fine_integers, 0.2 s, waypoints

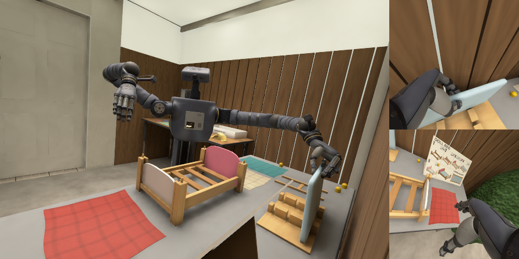R 442 -361 293, 0 0 -100, 100 0 0, 96, tips 15 -12 123, 21 106 124, 4 106 125, -13 107 122, -28 104 102. L 739 326 195, 32 -49 -81, -84 -54 0, 11, tips 15 -24 124, 22 -50 125, 6 -50 124, -10 -40 60, -21 -40 54. Base. Camera 1195 -282 390, -95 26 -16, 24 96 13
44245,-36057,29298,22217,22209,11,9600,1494,-1204,12306,2111,10564,12424,395,10633,12532,-1255,10668,12163,-2816,10436,10223,73872,32620,19536,24054,-13084,7792,1078,1458,-2413,12390,2173,-4959,12508,635,-5024,12432,-959,-4011,5981,-2108,-3992,5423,0,0,0

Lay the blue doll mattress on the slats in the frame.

44298,-36038,29282,22218,22211,2,9600,1492,-1200,12307,2112,10562,12425,393,10631,12533,-1256,10666,12164,-2816,10434,10224,73894,32665,19830,24067,-12962,7770,0,1814,-5724,11205,1901,-3283,11694,461,-3570,11568,-962,-4072,5810,-2097,-4065,5330,1,1,1
